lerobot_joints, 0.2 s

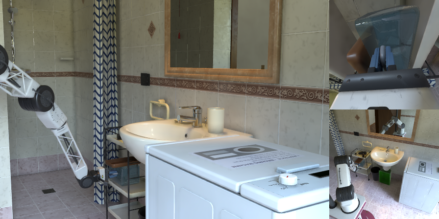R joints -36 52 63 34 -141 65 71, 955 540 443, 100 2 1, 1 0 -100, 12. Camera 96 -1581 1119, 49 86 -12, 87 -50 0
{"j1.pos": -35.7, "j2.pos": 51.6, "j3.pos": 62.8, "j4.pos": 34.1, "j5.pos": -141.3, "j6.pos": 65.2, "j7.pos": 71.0, "grip.pos": 12}

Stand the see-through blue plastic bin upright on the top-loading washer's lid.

{"j1.pos": -36.3, "j2.pos": 47.8, "j3.pos": 66.2, "j4.pos": 37.2, "j5.pos": -141.6, "j6.pos": 68.0, "j7.pos": 72.7, "grip.pos": 0}
